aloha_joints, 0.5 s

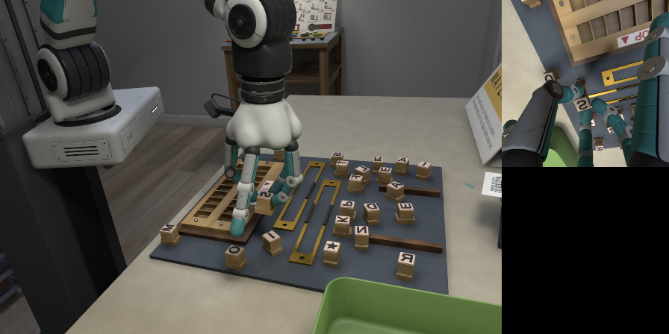R joints 35 23 104 -3 55 -35, 473 -299 98, -6 -1 -100, 100 4 -6, 21, tips 0 -18 147, 108 -35 134, 10 14 146, -11 16 147, -108 -35 133. Torso joints 534. Base. Camera 523 -822 408, -12 89 -45, 99 8 -10
[0.608, 0.395, 1.820, -0.050, 0.965, -0.614, 0.13, 0.000, -0.018, 0.147, 0.108, -0.035, 0.134, 0.010, 0.014, 0.146, -0.011, 0.016, 0.147, -0.108, -0.035, 0.133, 0.534, 0.000, 0.000, 0.000]

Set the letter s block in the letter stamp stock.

[0.560, 0.236, 2.110, -0.136, 0.870, -0.504, 0.11, 0.000, -0.017, 0.146, 0.110, -0.035, 0.132, 0.010, 0.014, 0.147, -0.010, 0.015, 0.146, -0.111, -0.036, 0.131, 0.534, 0.000, 0.000, 0.000]
